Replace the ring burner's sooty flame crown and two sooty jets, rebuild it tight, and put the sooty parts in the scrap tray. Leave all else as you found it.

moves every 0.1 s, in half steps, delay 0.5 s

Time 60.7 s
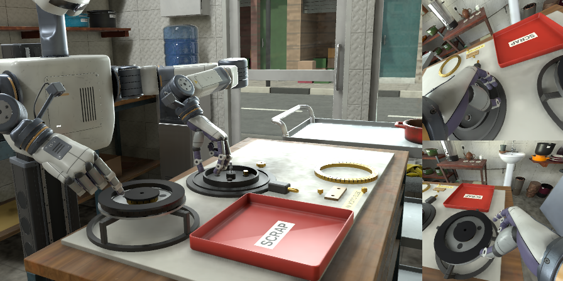C513 R445567448536582545578500438054t515499625i515594625m507544574r490540567l479539559e326524427 L500581516494599487404498527028t515474624i524432625m506430625r490460566l478461559e516526604

Lt499507502i501497501
hold
Lm500499501
hold
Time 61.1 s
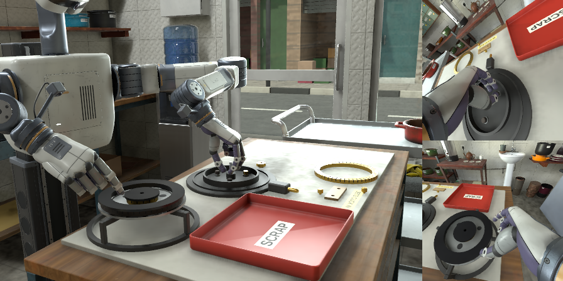C513 R445567448536582545578500438054t515499625i515594625m507544574r490540567l479539559e326524427 L509585524500600499402500521009t516463622i523439624m506438623r490460565l479461559e516526607

hold
L500514500
L501526498
L500536500502500501500
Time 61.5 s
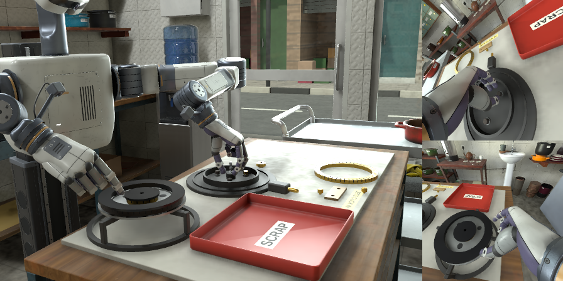C513 R445567448536582545578500438054t515499625i515594625m507544574r490540567l479539559e326524427 L509585524500600500402500521020t515470624i524436625m506435625r490460566l479461560e516526607

L500530500
L498520499
hold
hold
Lt500495500i500505500m500505500
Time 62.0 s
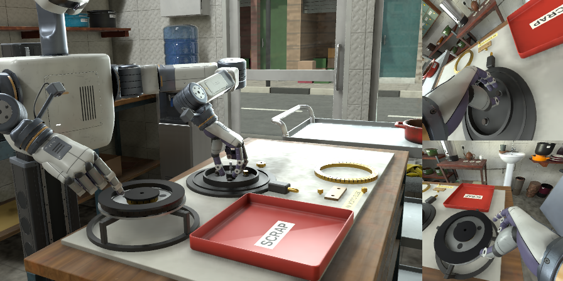C513 R445567448536582545578500438054t515499625i515594625m507544574r490540567l479539559e326524427 L509588524500600500402500521020t515470624i524436625m506435625r490460566l479461560e516528606

hold
Li500505500m500505500
Lt500496500i500505500m500505500
Li500505500m500501500
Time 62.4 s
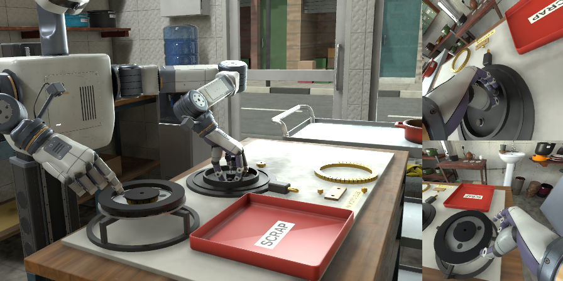C513 R445567448536582545578500438054t515499625i515594625m507544574r490540567l479539559e326524427 L509591524500600500402500521020t515470624i524436625m506435625r490460566l479461560e516529605

Lt500496500i500502500
Lt501493497i499504498m500505497r500500499l500500499
Lt502486495i498507497m500509496r500500497l501500497
Lt502485494i498508497m500510496
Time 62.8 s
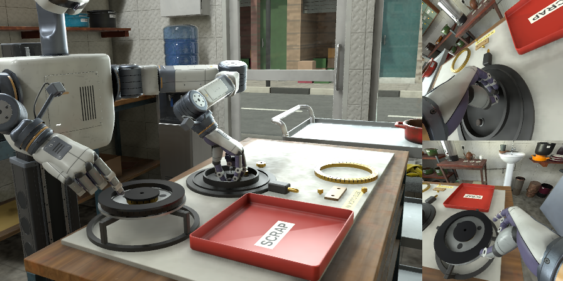C513 R445567448536582545578500438054t515499625i515594625m507544574r490540567l479539559e326524427 L509591524500600500402500521009t515465624i524441626m506440626r490460566l479461560e516529606

Lr500500497l501499497
L500500500r500500497l501500497
Ll500500498
Lt501486495r500500497l500500498
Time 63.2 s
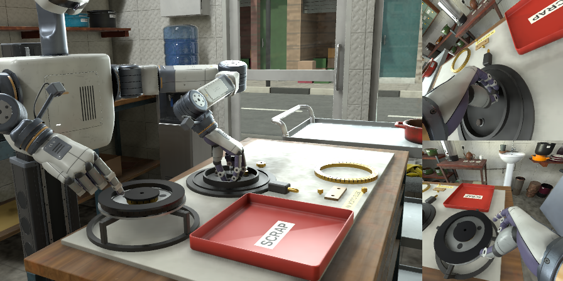C513 R445567448536582545578500438054t515499625i515594625m507544574r490540567l479539559e326524427 L509591524500600500402500521006t515463624i524443625m506441625r490460565l479461558e516529606

hold
L500498500r500499497l500499498
L500494500
L500492500
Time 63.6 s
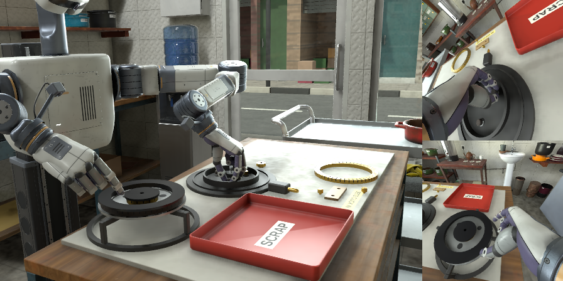C513 R445567448536582545578500438054t515499625i515594625m507544574r490540567l479539559e326524427 L509591524500600500402500521005t515463624i524444625m506442625r490460560l479461554e516529606

R500500500 Lt501484494i498508497m499510495r499499499l500499499
Lt501482493i498509497m499511495
Lt502480492i498510496m499512494r500499499l500499499
Lt502479491r500499499
Lt502478491i497511496m500513494
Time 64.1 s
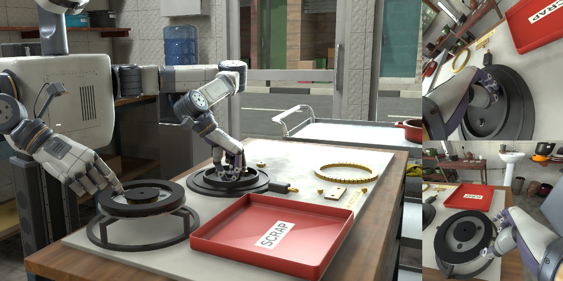C513 R445567448536582545578500438054t515499625i515594625m507544574r490540567l479539559e326524427 L509591524500600501402500521006t515463624i524444625m506442626r490459558l479460552e516529606

L502490501r500499499
L502488501
hold
hold
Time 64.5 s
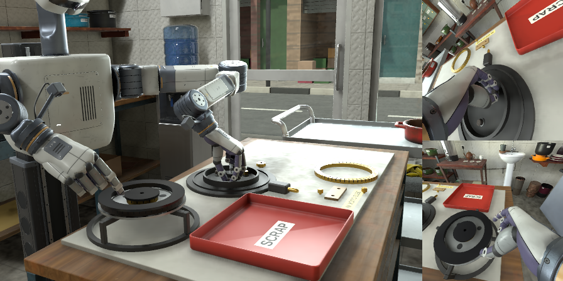C513 R445567448536582545578500438054t515499625i515594625m507544574r490540567l479539559e326524427 L509591524500600501402500521004t515463624i524444625m505442625r490458557l478458551e516529606

L500486500
L500484500
L498484499
L497496501t502481492i498509496m499511494
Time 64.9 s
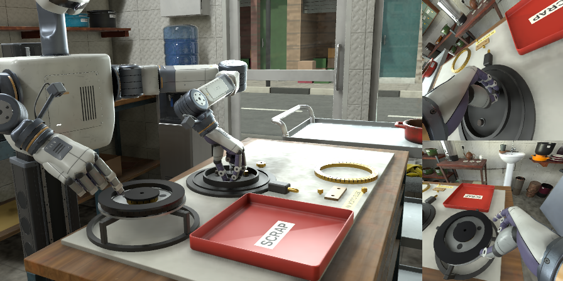C513 R445567448536582545578500438054t515499625i515594625m507544574r490540567l479539559e326524427 L509591524500600501402499521004t515463624i524444625m507442626r490457556l478458551e516529606

Lt501485494i498507497m499509495
L500500500
Lt501485495
hold
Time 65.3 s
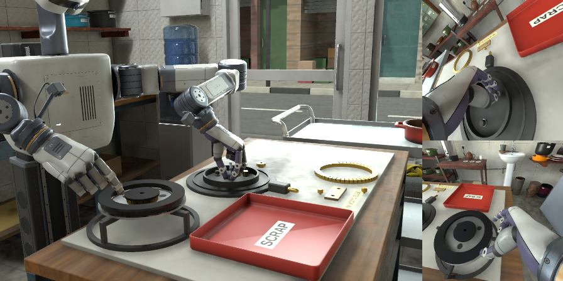C513 R445567448536582545578500438054t515499625i515594625m507544574r490540567l479539559e326524427 L509588524500600500402500521004t515463624i524444625m507443626r490457556l478458551e516528606

hold
hold
L500488500t501486495i499506498m500507497
L500476500t501488496
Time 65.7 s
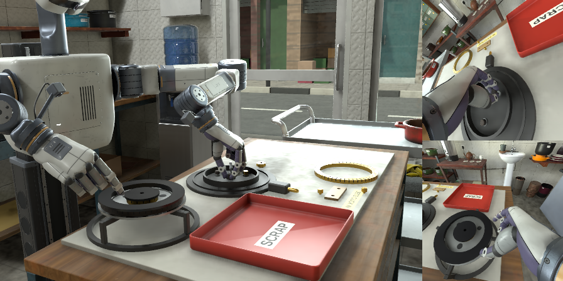C513 R445567448536582545578500438054t515499625i515594625m507544574r490540567l479539559e326524427 L509588524500600500402500521005t515463624i523444625m506443625r490457556l478458551e516528606

L503470493t500489496i499505498m500506497
L507474479e503482484
L518482451t500490497e507484459
L525490426i499504499m500506498e509490432
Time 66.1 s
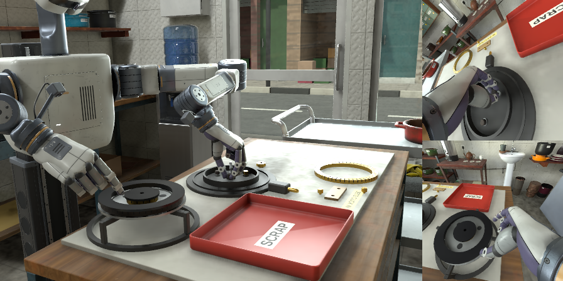C513 R445567448536582545578500438054t515499625i515594625m507544574r490540567l479539559e326524427 L509587524500600500402500521005t515463624i524444625m506443625r490457556l478458551e516528606

L534494401e509494416
L539498390e504494403
L541498385t500491497
L540496382t500489497i499505498m499507497
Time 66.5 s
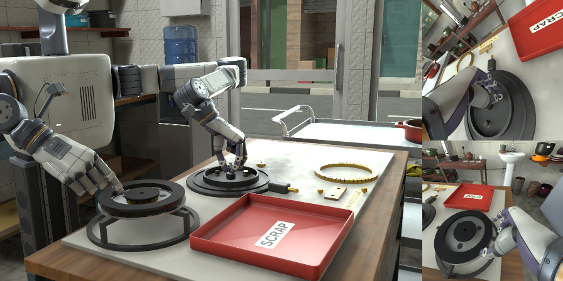C513 R445567448536582545578500438054t515499625i515594625m507544574r490540567l479539559e326525427 L511582520500600500402500521005t515464624i524444625m506442625r490457556l478458551e516525603

L539504384t501488496i499506498m499508496
L541512385t501487495e482506400
L541520385
L540524387
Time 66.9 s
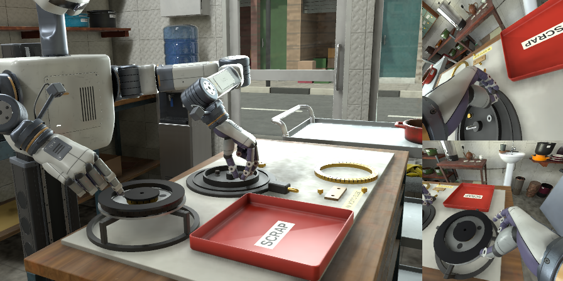C513 R445567448536582545578500438054t515499625i515594625m507544574r490540567l479539559e326525427 L518582500500600501402499521006t515463624i524444626m507442626r490457556l478458551e517524585

L537526394
L533524407
L523526436
L515526463
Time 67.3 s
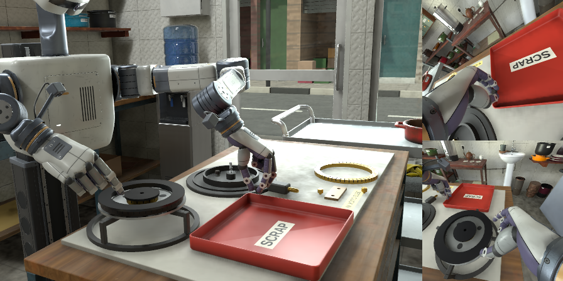C513 R445567448536582545578500438054t515499625i515594625m507544574r490540567l479539559e326525427 L526583478499600501402499521005t515463624i524444625m506443626r490457556l478458551e514525565

L507526485
L502522495t500492498i499504499m500505498
L500514500t500497499i500501499m500502499
Lt500501500i500499500m500499500e500496500
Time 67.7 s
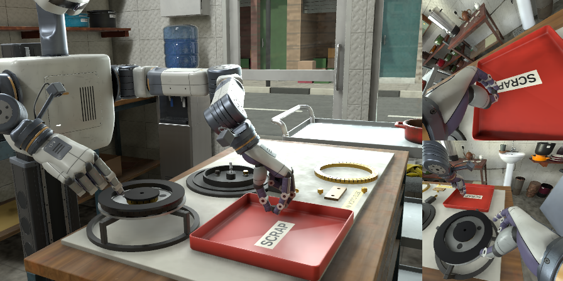C513 R445567448536582545578500438054t515499625i515594625m507544574r490540567l479539559e326525427 L531588460499600501402499521005t515463624i524444626m506443625r490457556l478458551e507530548

Lt500503500i500496500m500497500
Lt500505500i500495500m500495500
Lt500508500i500491500m500492500r500500503l500501501
Lt500505500i499494500m500495500r500501504l501502505
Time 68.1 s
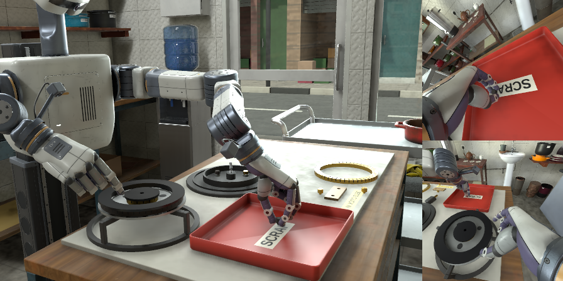C513 R445567448536582545578500438054t515499625i515594625m507544574r490540567l479539559e326525427 L532592458500600501402500521006t515464624i525444626m506442626r490457556l478458551e506533546

Lr500502507l500501504
Lr500501504l500501503
Lr500499503l500500502
Lr500500502
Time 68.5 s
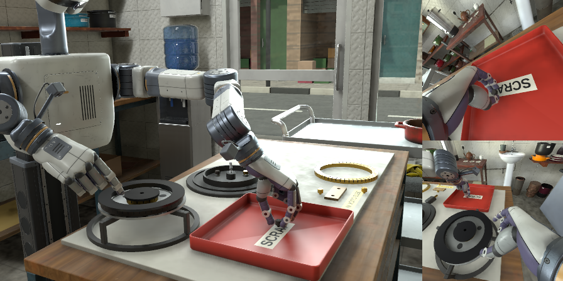C513 R445567448536582545578500438054t515499625i515594625m507544574r490540567l479539559e326524427 L532592458500600500402500521017t515469624i525438625m506437626r490457556l478459551e506532546

Ll500500502
Lr500500502
Lr500500502l500500502
L502490501r500501501
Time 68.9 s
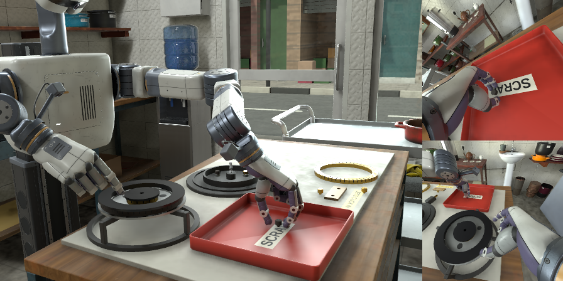C513 R445567448536582545578500438054t515499625i515594625m507544574r490540567l479539559e326524427 L532592458500600500402500521022t515472624i524435625m506434626r490459564l478460557e506532546

L500472500r500501501l501500501
L503460503t500498500i500502500m500502499l501501501
L507462510t501492498i500504499m500505498r500500499l501500499
L520472529t500497499i500502499m500502499r499500500l500501500
L534480551t500502501i500499500m500499501
Re502500501 L550484573r500500501l500500501e533486572
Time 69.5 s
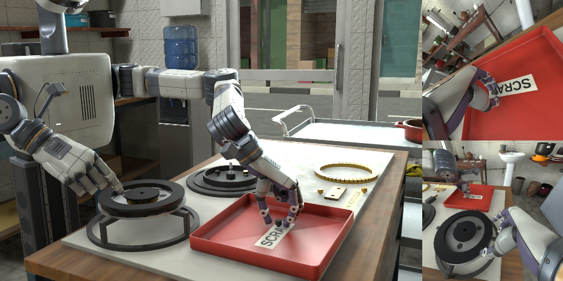C513 R445567448536582545578500438054t515499625i515594625m507544574r490540567l479539559e326524427 L532590458500600500402500521022t515472624i524435625m506434626r490460566l478460559e506531547

L563486588e535488588
Re500506500 L568492597e532490594
L569500599e527498596
L568508601e522502593
